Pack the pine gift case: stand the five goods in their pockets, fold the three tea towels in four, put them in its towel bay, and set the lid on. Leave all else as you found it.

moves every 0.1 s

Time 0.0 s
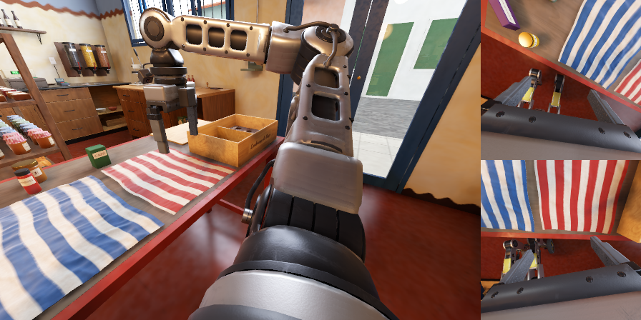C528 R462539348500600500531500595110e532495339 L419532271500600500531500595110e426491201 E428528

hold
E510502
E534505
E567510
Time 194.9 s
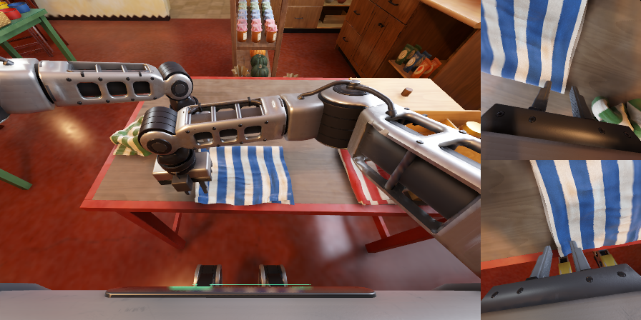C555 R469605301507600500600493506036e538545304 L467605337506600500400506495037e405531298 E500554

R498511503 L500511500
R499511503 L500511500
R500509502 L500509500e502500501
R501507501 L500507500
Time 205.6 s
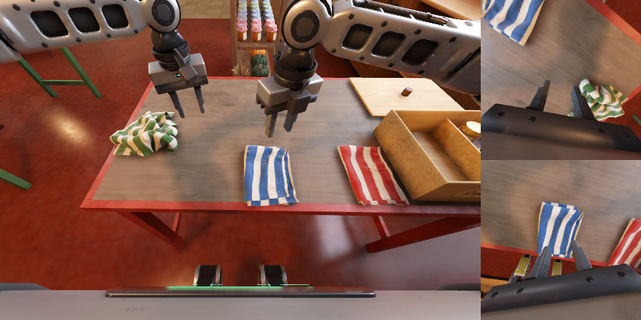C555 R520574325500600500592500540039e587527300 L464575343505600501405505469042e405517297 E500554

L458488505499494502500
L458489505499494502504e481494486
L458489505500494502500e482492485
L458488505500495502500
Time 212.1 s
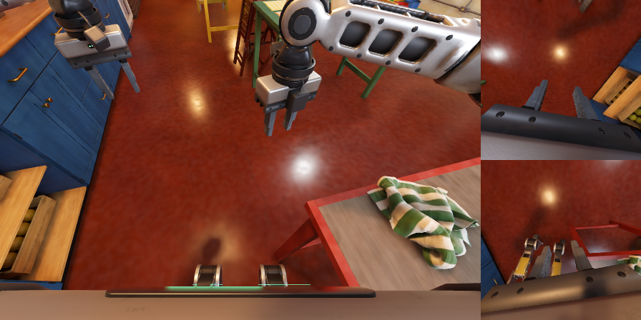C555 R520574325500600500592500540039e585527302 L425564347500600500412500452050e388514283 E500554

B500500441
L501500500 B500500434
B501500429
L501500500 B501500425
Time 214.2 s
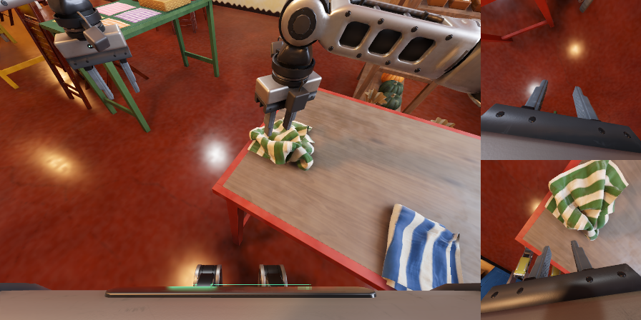C555 R519574325500600500592500540039e587527300 L425564347500600500412500452050e389515285 E500554

R501500501500499500500 L502500500500499500500
R503501503 L504501500500497500500
R506502506500498500500 L507502499500495500500
R509503509500496500500 L509502499500493500500
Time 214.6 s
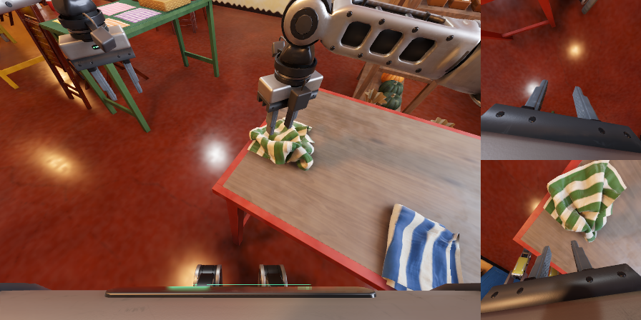C555 R521574327500600500591500542039e587527300 L427564347500600500414500448050e390515285 E500554

R511503512500494500500 L512503499500491500500
R513503514500494500497 L515504499500489500497
R516504517500493500500 L518504498500487500500
R517505518501492500500 L520504498500485500500
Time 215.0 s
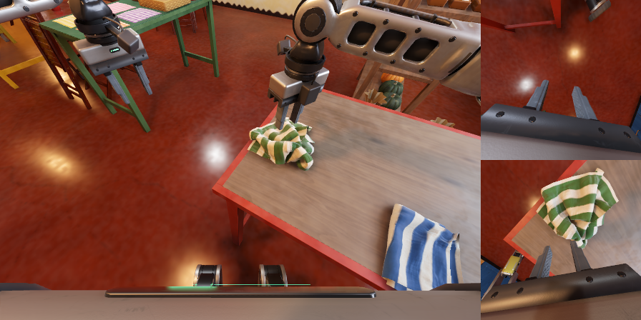C555 R527576334500600500586500552036e590528299 L434566346500600500426500433047e392515287 E500554

R518505519501491500500 L521505498500484500500
R518505519500491500500 L521506498500484500500
R518505519500492500500 L521505498500485500500
R518505519500492500500 L520505498500485500497e509498507
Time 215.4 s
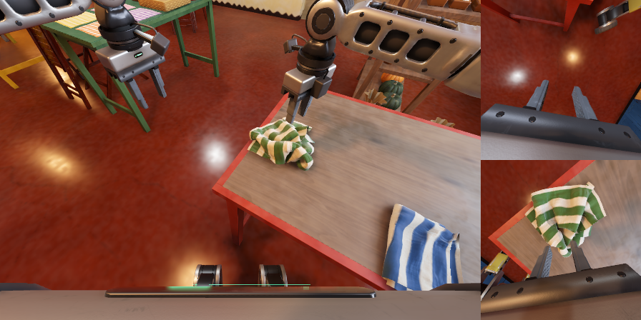C555 R535578342499600500578501562036e592529297 L443568346500600500444500417047e396515291 E500554

R518504519500492499497 L520505498500485500500e510496507
R518505519501491499500 L521505498500485499500
R518505519501491500500 L520505498500484499500
R518505519500492500500 L520505498500484500500
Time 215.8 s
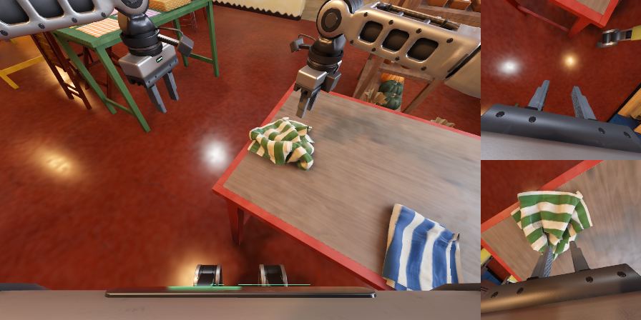C555 R543580350500600500569500572033e592529297 L452571345500600500465500406044e400515294 E500554

R518504519500492500500 L521505498500485500500
R517504519500491500500 L521505498500485500497
R517505518501492500497 L520504498500485500500
R516506518501492500500 L520504498500484500500
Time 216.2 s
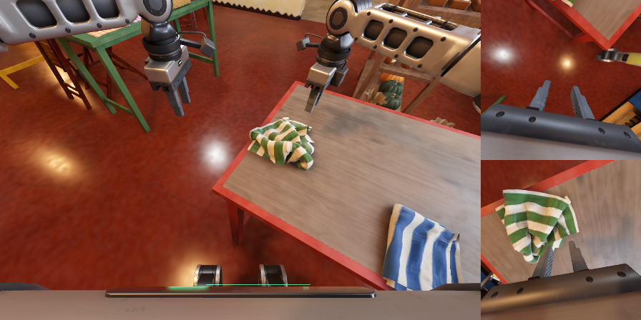C555 R551583359500600500560500580030e591530298 L461573344500600500488500401041e405515297 E500554

R515508516500493500500 L521505498500484500500
R512510514500494500500 L521505498500485500500
R510513511501496499500 L520505498500485500500e515498507
R508515509501497499500 L520505498500485500497e514498506
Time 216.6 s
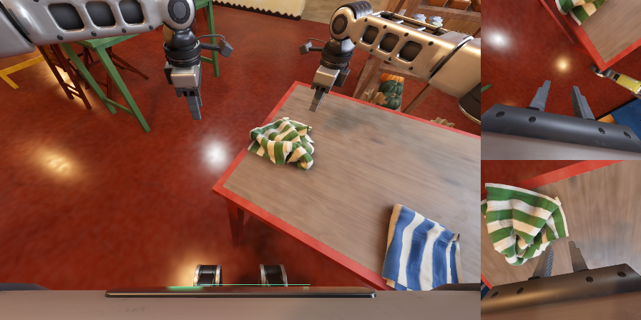C555 R556588364500600500553500585030e588531299 L470575343499600500511500401040e411515300 E500554

R506518507500498500500 L520505498500485499500e514500506
R504519505 L520505498500484499500
R502519504 L520505498500484500500
R501516503 L521505498500485500500
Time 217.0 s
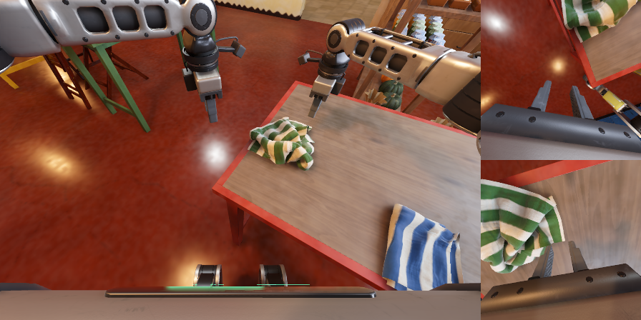C555 R558595366500600500552500586030e586535300 L479577342500600500534500406038e418515303 E500554

R501514502e497503501 L521505498500485500500
R501511501 L521504498500485500497
R501507501 L520505497500485500500
R500505501 L520505498500484500500
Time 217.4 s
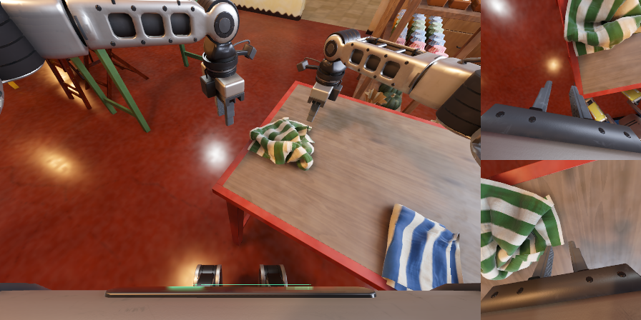C555 R558600367500600500552500586030e584536300 L488579341500600500555500417035e425516305 E500554

L520507498500485500500
L519508498500486500500
L518510498500487500500
L517513498500489499500e514504502
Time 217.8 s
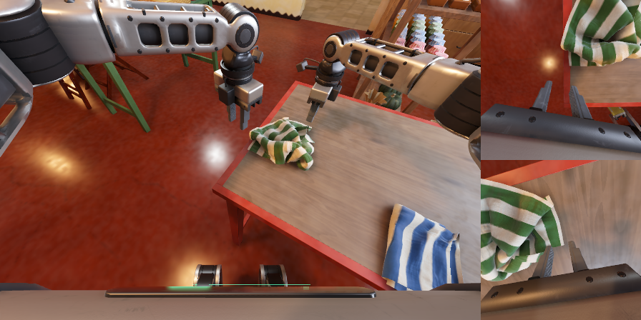C555 R558600367500600500552500586030e584537300 L497583340500600500571500430035e433518307 E500554

L516517498500490499500
L514519498500491500500
L513521498500492500500
L512521498500493500500
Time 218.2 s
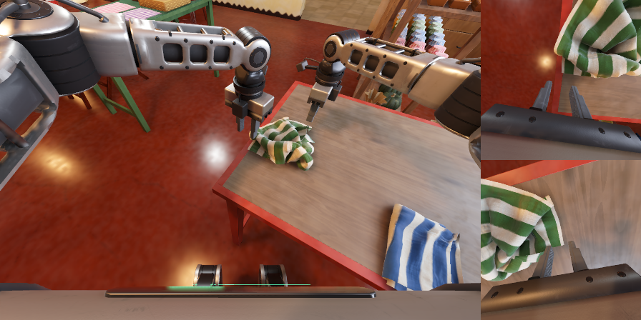C555 R558600367500600500552500586030e584537300 L503592339500600499580500440035e439522308 E500554

L511521498501494500500
L510519498501495500500
L508515498500496500500
L506512499500496500500
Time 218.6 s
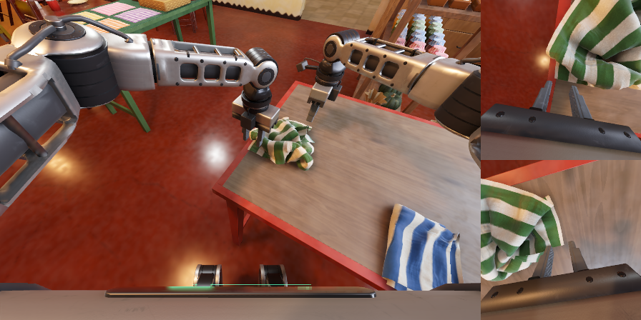C555 R558600367500600500552500586030e584537300 L507599339500600500584500446035e444527308 E500554

L504508500500497500500
L503505499
hold
L500501500
